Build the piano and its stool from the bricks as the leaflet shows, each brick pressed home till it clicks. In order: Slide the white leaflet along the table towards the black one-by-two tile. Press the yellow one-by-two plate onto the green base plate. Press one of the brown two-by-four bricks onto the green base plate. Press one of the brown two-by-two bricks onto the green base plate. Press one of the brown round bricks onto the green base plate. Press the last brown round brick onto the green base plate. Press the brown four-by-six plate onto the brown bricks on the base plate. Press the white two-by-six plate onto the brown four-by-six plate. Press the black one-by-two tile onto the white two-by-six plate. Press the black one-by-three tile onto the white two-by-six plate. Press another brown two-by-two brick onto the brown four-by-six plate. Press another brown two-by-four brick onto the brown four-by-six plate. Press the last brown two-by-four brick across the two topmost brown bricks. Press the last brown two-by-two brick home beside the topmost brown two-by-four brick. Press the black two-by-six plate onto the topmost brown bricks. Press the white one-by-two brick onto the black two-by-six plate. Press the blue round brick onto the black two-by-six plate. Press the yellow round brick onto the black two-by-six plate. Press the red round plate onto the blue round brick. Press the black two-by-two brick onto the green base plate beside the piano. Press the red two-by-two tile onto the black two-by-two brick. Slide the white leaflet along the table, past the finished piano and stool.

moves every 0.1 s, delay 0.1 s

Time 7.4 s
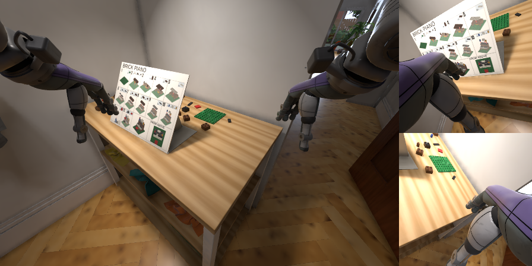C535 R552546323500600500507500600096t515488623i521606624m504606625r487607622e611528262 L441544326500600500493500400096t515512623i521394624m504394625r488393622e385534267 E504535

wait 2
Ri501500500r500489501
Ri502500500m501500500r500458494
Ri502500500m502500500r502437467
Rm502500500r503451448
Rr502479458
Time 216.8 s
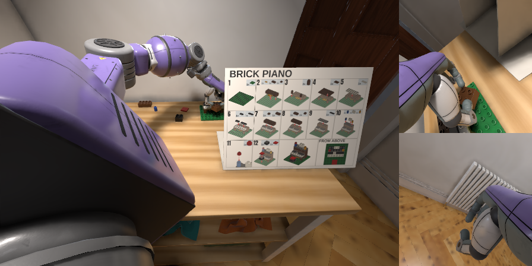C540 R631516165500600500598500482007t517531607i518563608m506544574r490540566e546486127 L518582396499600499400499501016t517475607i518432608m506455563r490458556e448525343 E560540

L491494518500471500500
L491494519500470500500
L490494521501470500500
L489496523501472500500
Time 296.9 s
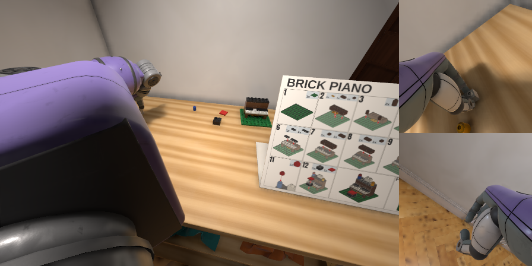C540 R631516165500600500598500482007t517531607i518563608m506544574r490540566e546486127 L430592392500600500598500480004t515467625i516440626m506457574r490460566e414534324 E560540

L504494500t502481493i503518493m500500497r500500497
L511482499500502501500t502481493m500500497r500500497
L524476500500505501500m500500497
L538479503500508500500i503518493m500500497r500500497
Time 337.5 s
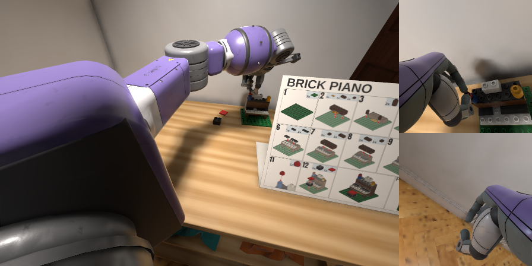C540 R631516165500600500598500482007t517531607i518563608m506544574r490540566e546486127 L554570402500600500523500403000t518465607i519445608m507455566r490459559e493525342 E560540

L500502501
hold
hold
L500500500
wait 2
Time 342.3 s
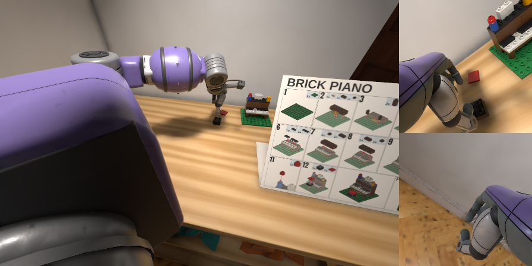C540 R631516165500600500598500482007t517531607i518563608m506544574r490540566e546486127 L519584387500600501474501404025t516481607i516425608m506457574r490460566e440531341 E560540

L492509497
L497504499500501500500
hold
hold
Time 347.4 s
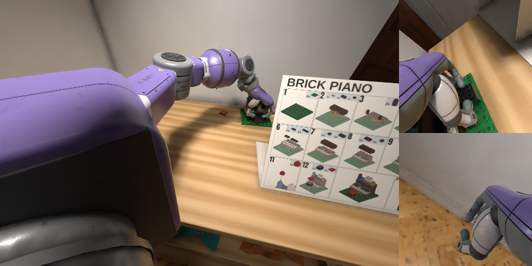C540 R631516165500600500598500482007t517531607i518563608m506544574r490540566e546486127 L562590384500600500401500516016t518475607i518434609m506455563r490457556e483532345 E560540

L498501499
L500501500
hold
hold
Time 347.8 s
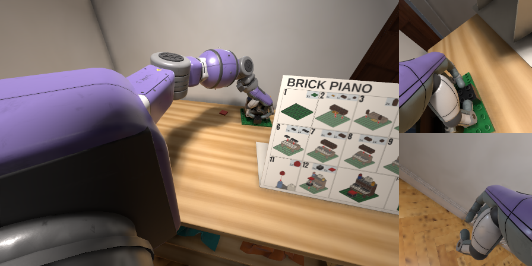C540 R631516165500600500598500482007t517531607i518563608m506544574r490540566e546486127 L562590383500600500401500515016t518475607i518434609m506455563r490457556e482532345 E560540

hold
L501501500499500501500
L502502500
L502502500499500501500
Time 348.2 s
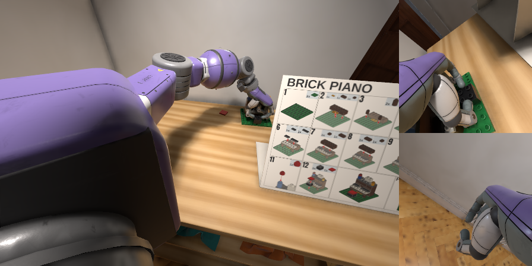C540 R631516165500600500598500482007t517531607i518563608m506544574r490540566e546486127 L562591383499600499401499515016t518475607i518434609m506455563r490457556e483532345 E560540

L502502500
L501503500
L500504500
L500506500
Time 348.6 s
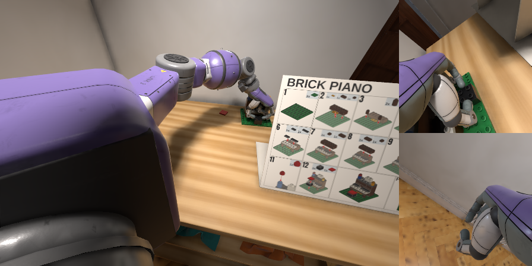C540 R631516165501600500598500482007t517531607i518563608m506544574r490540566e546486127 L562591384498600498401499515016t517475607i518434609m506455563r490457556e484533344 E560540

L500507500
L500508500
L500509500
L499509500
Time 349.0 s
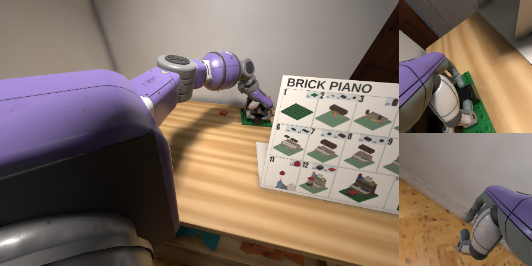C540 R631516165501600500598500482007t517531607i518563608m506544574r490540566e546486127 L563592384499600498401499515016t517475607i518433608m506455563r490457556e485534344 E560540

L499510500
L500510500
L501501500500500500500
L500500500
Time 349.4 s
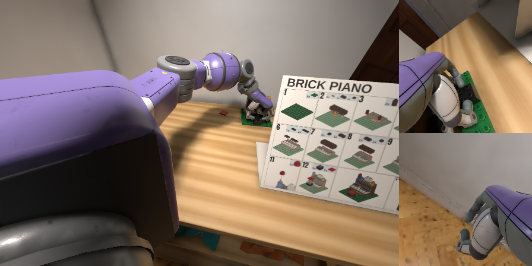C540 R631516165501600500598500482007t517531607i518563608m506544574r490540566e546486127 L563593384499600498401499515016t517476607i518434608m506455563r490457556e485534344 E560540

L500501500
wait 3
L500500500t500493497i501508497
Lt500498499i500502499
L500499500t500501500i500499500
L501497500499500500500t500502500i500498500
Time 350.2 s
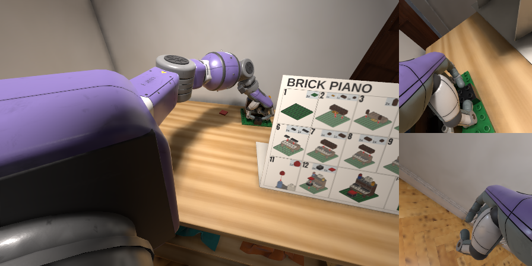C540 R631516165500600500598500482007t517531607i518563608m506544574r490540566e546486127 L563593384499600498401499515016t517475607i517434608m506455563r490457556e484534344 E560540

L501495500t500503500i500498500
L500494500500500500500t499505500i499494500m500501503r500501503
L499492500t499505499i499493499m500502507r500501505
L499491500t499503499m500502507r500501506
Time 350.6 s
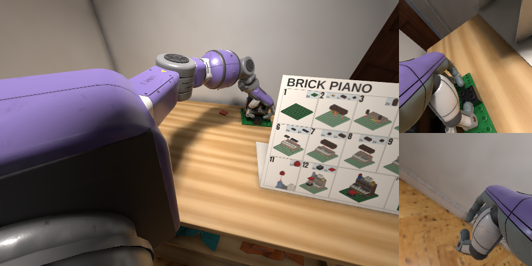C540 R631516165500600500598500482007t517531607i518563608m506544574r490540566e546486127 L563590384499600498401499515022t517480607i517429608m506456565r490458557e485533344 E560540

L498493499500497501500m500500506r500501506
L493495498500493501500m500500505r500501505
L479491499501485500500
L466486502502477499500m500500502
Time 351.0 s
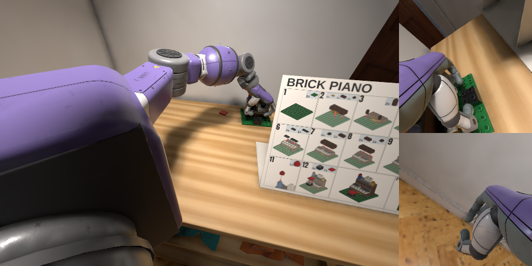C540 R631516165500600500598500482007t517531607i518563608m506544574r490540566e546486127 L560587383498600498400498507026t516482606i516425607m506457573r490460565e481530345 E560540

L461488505502473498500r500500501
L463493509501473499500
L466498514500473500500
L468502519500472500500
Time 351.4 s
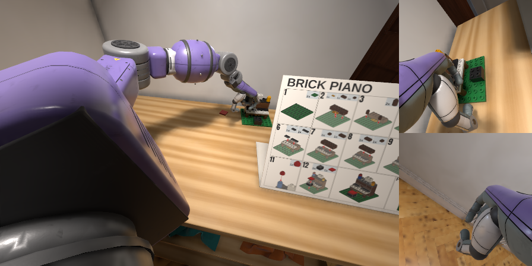C540 R631516165500600500598500482007t517531607i518563608m506544574r490540566e546486127 L544583386500600501405500468026t516482606i516425607m506457574r490460566e458526345 E560540

L470505524500471500500
L473507527499473500500
L477511528499475500500
L480513528500477500500
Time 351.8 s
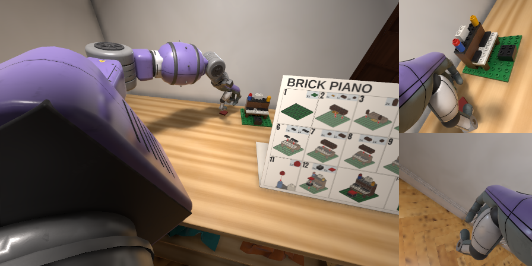C540 R631516165500600500598500482007t517531607i518563608m506544574r490540566e546486127 L531585397500600500426500432026t516482606i516425607m506457574r490460566e449527344 E560540

L486514522500483501500
L492513514500489501500
L496508508500494500500
L498503503500498500500
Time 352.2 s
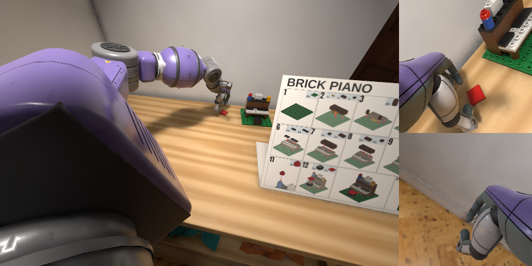C540 R631516165500600500598500482007t517531607i518563608m506544574r490540566e546486127 L526591405500600500444499417026t516482606i516425607m506457574r490460566e451527344 E560540

hold
hold
hold
L505507499e504504500
L509513497
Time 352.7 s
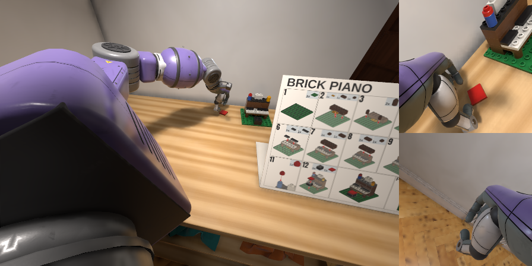C540 R631516165500600500598500482007t517531607i518563608m506544574r490540566e546486127 L526592406500600500444499417026t516482606i516425607m506457574r490460566e451527344 E560540

L508514497501500500500
L504511499
L501506500
L500502500
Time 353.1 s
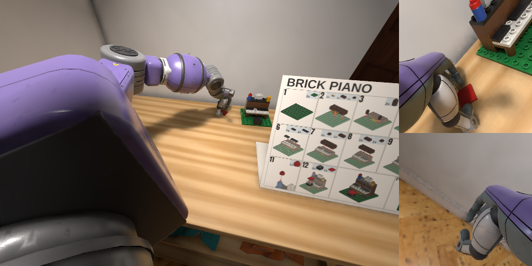C540 R631516165500600500598500482007t517531607i518563608m506544574r490540566e546486127 L528597405500600500444500417026t516482606i516425607m506457574r490460566e454529345 E560540

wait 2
Lt500495500i500505500
hold
Lt501496500i501505500
Li501505500
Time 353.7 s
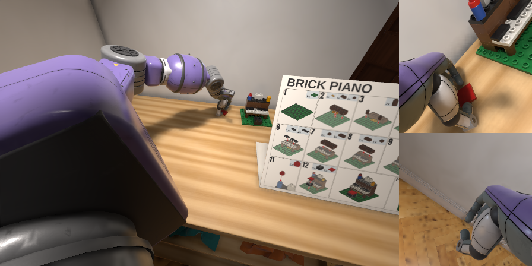C540 R631516165500600500598500482007t517531607i518563608m506544574r490540566e546486127 L528597405500600500444500417020t516478606i517429607m506457574r490460566e454529345 E560540

Li500504500
Lt500497500i500504501
Lt500496500i500504501
Lt499500500i500501500
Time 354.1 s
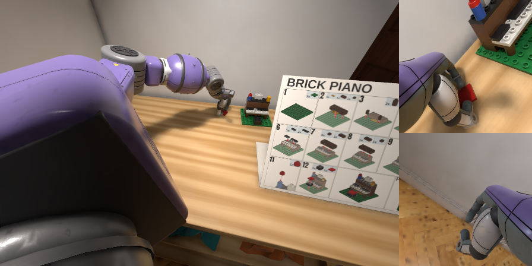C540 R631516165500600500598500482007t517531607i518563608m506544574r490540566e546486127 L528597405500600500444500417016t517476606i517434608m506457574r490460566e454529345 E560540

Lt500498499i501503498r500500499
Lt500495498i501505497m500500497r500500497
Lt501493498i501507497
Lm500500497r500500497
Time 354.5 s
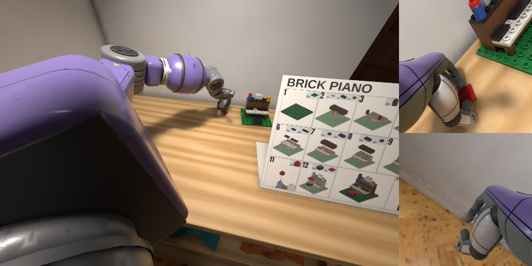C540 R631516165500600500598500482007t517531607i518563608m506544574r490540566e546486127 L528597405500600500444500417015t517476607i518433608m506457573r490460565e454529345 E560540

L502495497500502500500t501493497i502509496m500500497r500500497
L506484492500506500500m500500497
L510475483500513500500m500500497r500500497
L515474474501521499500
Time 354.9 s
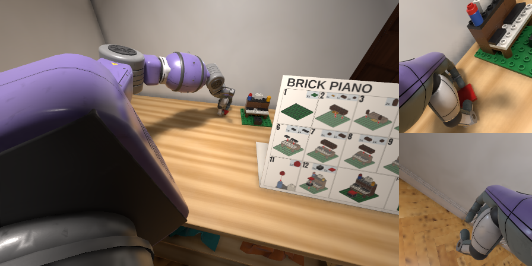C540 R631516165500600500598500482007t517531607i518563608m506544574r490540566e546486127 L530594403500600500441500419015t518475607i518433608m506457569r490460561e453528345 E560540

L520476471501527499500m500500497r500499497
L523480473500529500500
L527484476500530500500m500500497r500499498
L530487480500530500500
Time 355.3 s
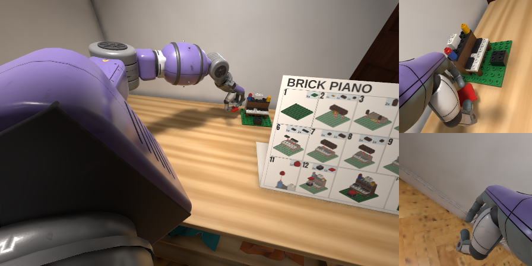C540 R631516165500600500598500482007t517531607i518563608m506544574r490540566e546486127 L538584392500600502415501447015t518475607i518433608m506457566r490459558e451526344 E560540

L533489484500531500500e532499504
L536493490499530501500i501508497m500499499r499499499e543501503
L536501493499528501500e550506502
L533511496499524500500e551508498
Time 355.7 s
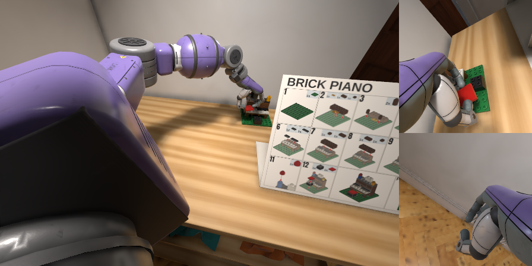C540 R631515165500600500598500482007t517531607i518563608m506544574r490540566e546486127 L550579385501600501401501484015t518475607i518433608m506456564r490458557e465525346 E560540

L523520498500517500500e541511497
L512522499e521511498
L501518500500501500500e505510500
L499509501500500500500
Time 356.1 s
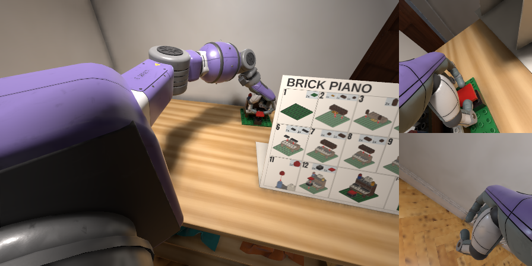C540 R631516165500600500598500482007t517531607i518563608m506544574r490540566e546486127 L562586383500600500401500515015t518475607i518433608m506456563r489457556e481529345 E560540

hold
hold
hold
hold
